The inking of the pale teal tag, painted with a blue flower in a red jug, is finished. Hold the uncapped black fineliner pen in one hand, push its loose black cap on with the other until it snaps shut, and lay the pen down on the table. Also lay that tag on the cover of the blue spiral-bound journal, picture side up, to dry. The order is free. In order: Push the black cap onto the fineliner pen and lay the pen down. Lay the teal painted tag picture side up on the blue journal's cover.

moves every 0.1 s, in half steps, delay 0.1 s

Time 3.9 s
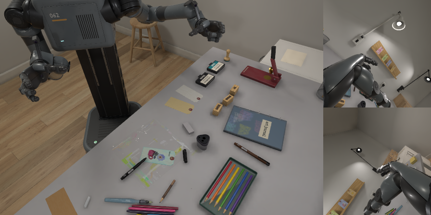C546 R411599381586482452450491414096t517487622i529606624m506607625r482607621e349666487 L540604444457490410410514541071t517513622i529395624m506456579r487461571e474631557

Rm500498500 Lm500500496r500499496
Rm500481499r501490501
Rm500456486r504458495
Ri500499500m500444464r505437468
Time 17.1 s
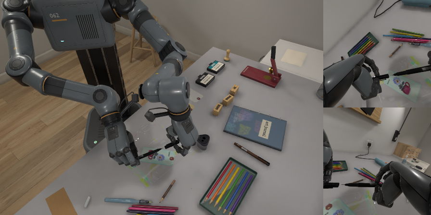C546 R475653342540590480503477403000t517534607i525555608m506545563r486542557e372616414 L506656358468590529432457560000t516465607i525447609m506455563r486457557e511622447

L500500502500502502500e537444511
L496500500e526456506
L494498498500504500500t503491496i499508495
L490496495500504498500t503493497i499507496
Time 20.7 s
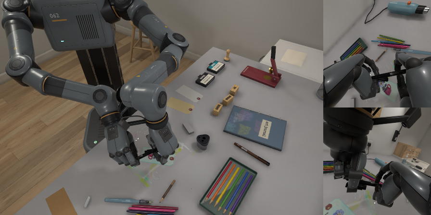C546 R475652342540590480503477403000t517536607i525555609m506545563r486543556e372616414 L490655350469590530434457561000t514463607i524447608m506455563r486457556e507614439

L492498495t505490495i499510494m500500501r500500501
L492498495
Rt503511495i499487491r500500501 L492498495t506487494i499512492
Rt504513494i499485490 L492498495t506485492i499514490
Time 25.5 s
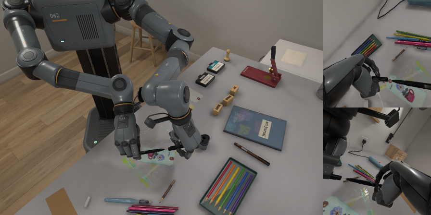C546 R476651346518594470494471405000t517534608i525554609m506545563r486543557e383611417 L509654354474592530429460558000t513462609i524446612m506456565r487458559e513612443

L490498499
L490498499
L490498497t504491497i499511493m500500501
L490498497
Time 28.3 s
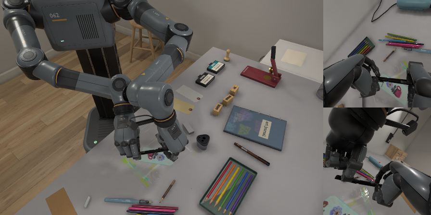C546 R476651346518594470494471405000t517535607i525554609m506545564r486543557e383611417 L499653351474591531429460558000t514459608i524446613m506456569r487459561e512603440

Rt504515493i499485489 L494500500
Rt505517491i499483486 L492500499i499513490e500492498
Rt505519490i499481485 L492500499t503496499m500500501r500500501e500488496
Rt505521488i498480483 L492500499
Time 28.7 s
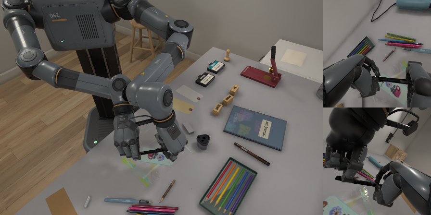C546 R476651346518594470494471405000t516536607i525554609m506545563r486543557e383611417 L498653351474591531429460557000t514459608i524446613m506456570r487459562e513601440

L490500499
L488500497m500500501r500500501
L488498497
L486498497t504494498i499512492
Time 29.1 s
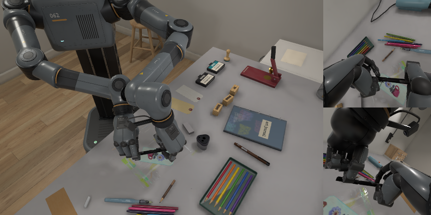C546 R476651346518594470494471405000t515537607i525554609m506545563r486543557e383611416 L497653351474591531428460557000t514460608i524446613m506456571r487459563e512601440

L486498497t504493497i499512491
L486498497t504492497i499513491
L486498497
Rt508519489i499479482 L484498497t505492497i499514490m500500499r500500499
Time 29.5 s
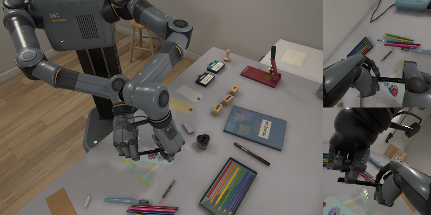C546 R475651346518594470494471405000t515537606i525554609m506545563r486543557e382611416 L496653351474591531428460557000t514459607i524446613m506456571r487459563e512601439

L482498497
L480498496t505491496i499515488
L480498494
L478496494t505491495i499517487m500500499r500500499
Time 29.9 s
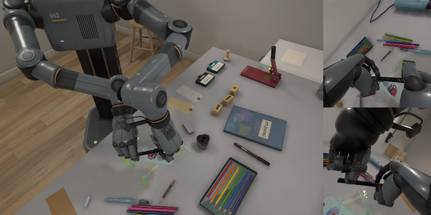C546 R475651345518594470493471405000t515537606i525554609m506545563r486543557e382611416 L495653350474591531428460557000t514457607i525445613m506456570r487459562e511601439

L478496494
L476498496t506491495i499518486m500500499
R500500500500500500500 L502500502500502500500
Lt506491496i499519486m500500499r500500499
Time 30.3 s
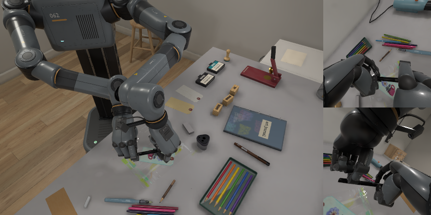C546 R475651345518594470493471404000t515537606i525554609m506545563r486543557e382611416 L493653350474591531428460557000t514455605i524446613m506456569r487459561e511601438

hold
L502500500t506489495i499519485m500500499
hold
Lt506488494i499520483m500500499r500499499
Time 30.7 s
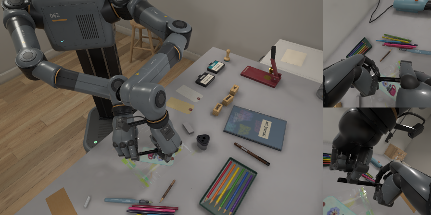C546 R475651345518594470493471405000t515537607i525554609m506545563r486543557e382611416 L494653350474591531428460557000t514456605i524446613m506456568r487459561e511601438

Rt508516492i499482485 Lt503494498i499511493
R498498500t507513494i499484487 L504500502t500501500i500501500m500500501r500500501
Rt507512495i499485488 Li500499500m500500501r500501501
Rt506511495i499486489 L504502502t500502500i500498500
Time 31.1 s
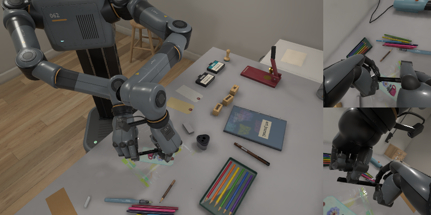C546 R475651345517594470493471405000t516536607i525554609m506545563r486543557e382611416 L494653350474591531428460557000t514457606i524446613m506456568r487459561e511601439

Rt506510496i499487490 Lt499502500i500497500
Rt506509497 Lt499503500i500496500
Ri499488491 L502496498t500510501i501492498m500500502r500500502
L504486496t501518502i501489497m500500504r500500504
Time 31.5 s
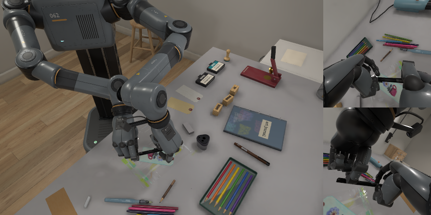C546 R474651345517594470493471405000t517535607i525554609m506545563r486543557e382611416 L495653350474591531428460557000t515463606i525440612m506456570r487459562e511601439

R494500496502496500500t505509497 L504478496498504502500t502526501i501486497m500500505r500500504
R489504491506490500500i499489491 L506476498494510504500t503528500i501485498m500500504r500500503
R477510484512484503500t505508497 L505484506490518505500t505530504i502484504r500500502
R468516477516478505500 L505494514483526507500t503520507i501487507
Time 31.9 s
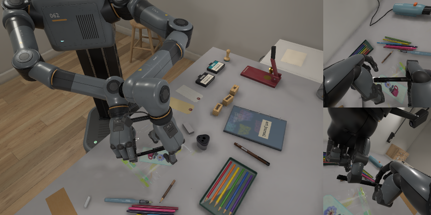C546 R471653343518596477502476403000t518535608i525554609m506545563r486543557e378611414 L496649351474592529436462566040t519495610i527421613m506456574r487459566e514600441

R462516473518474505500t503508497i499490493 L502504520481530509500t500503505m500500501
R460516473518472503500t501505498i499493496 L502508524481530511500t498492503
R460514471518470503500t501504498i500495496 L500508522481530512500t498491502
R462514471520470506500i500495497 L500508522481532511500i500501500
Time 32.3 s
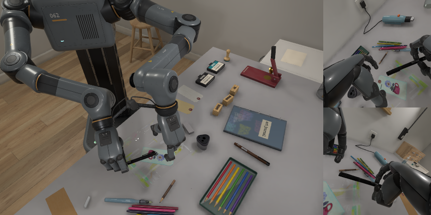C546 R464656338518598492522488403000t518534608i525554609m506545563r486543557e370611411 L497650354474594522453468582040t517492615i527415617m506456575r487459566e522601452

R462514471520472506500t501505498i499494496 L500508522481532511500
R462514471518472503500t501507498 L502508522481532511500e524494548
R466512473516474503500t502508497i500492495 L501512518481530511500e521490544
R474510480512480503500 L495520514481530511500e515500539
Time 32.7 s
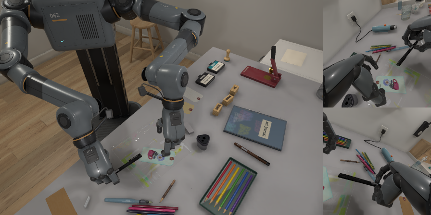C546 R456659332515598509541502409000t517534608i525554609m506545563r486543557e370607410 L497652358471595515476478595038t517491615i527416617m506456575r487459566e527600463

R483506491508488503500t502509496i499491494 L491532509481532512500
Ri499490493 L488540505481532512500
R500502500500498500500t502508497i499491494 L486540501483526509500
Rt502504499i500494496 L488534501487520507500
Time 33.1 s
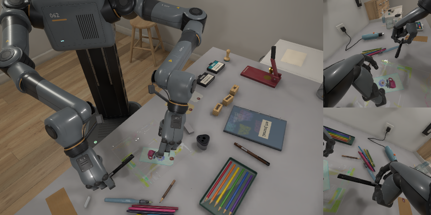C546 R454660331514598513547505412000t517535607i525554609m506545563r486543557e371606411 L494660360467594509500491600038t517491615i527416617m506456575r487459566e528604467

R498500500t502503499i500495497 L492520499492514505500
L498508500
hold
hold
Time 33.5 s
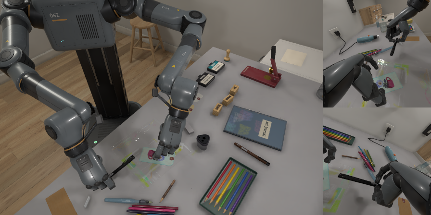C546 R453660331514598513547505412000t518534608i525554609m506545563r486543557e371606411 L493663359465593507506495600038t517491615i527416617m506456575r487459566e528606468

L498508500
L496520500
L494532500502500500500
L494538500
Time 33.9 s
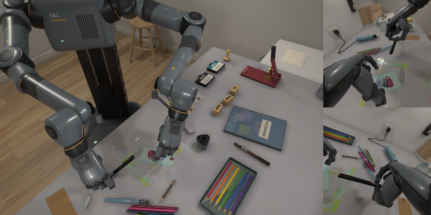C546 R453660331514598513547505412000t518534608i525554609m506545563r486543557e371606411 L492668359465593508506494600038t517491615i527416617m506456575r487459566e527608467

R500500500 L496536500
L498530500
L500520500
L500514500
